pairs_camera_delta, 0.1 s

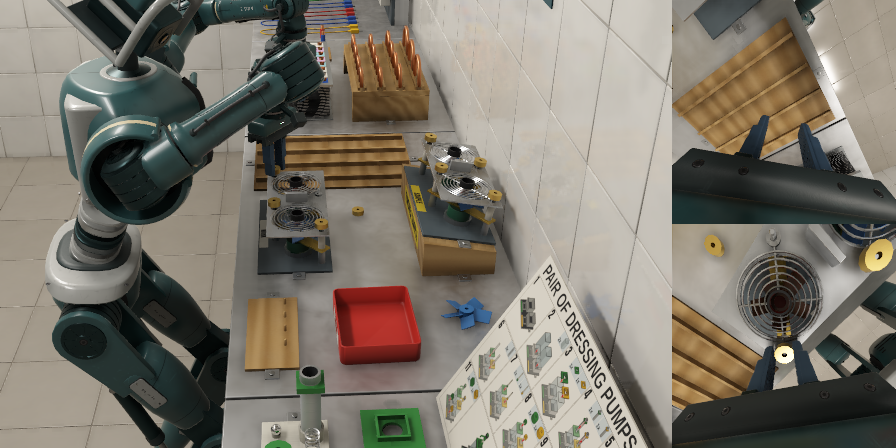R -129 -121 1864, 2 87 50, -56 42 -72, 25. L -99 -301 2021, -1 86 51, -75 -34 57, 42. Base. Camera 942, 0 -86 -51

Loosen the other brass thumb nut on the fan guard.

R: position x=+0 y=-1 z=+0 rotation rx=-0.5 ry=-25.7 rz=-14.5 grip=-25 | L: position x=+0 y=+0 z=+0
